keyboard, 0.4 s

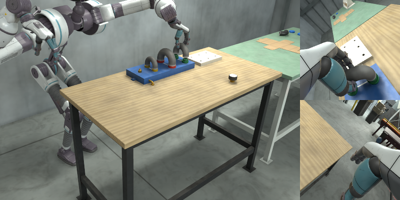R -474 511 1348, 0 100 0, 84 0 -54, 119, tips 21 -14 152, 30 130 154, 6 130 155. L 225 642 1950, -1 100 0, -77 -1 -64, 35, tips 22 -31 153, 34 -87 155, 9 -87 154. Base. Camera 1640, 1 48 88, 100 -2 0

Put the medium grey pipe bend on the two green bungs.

L> f12 x15
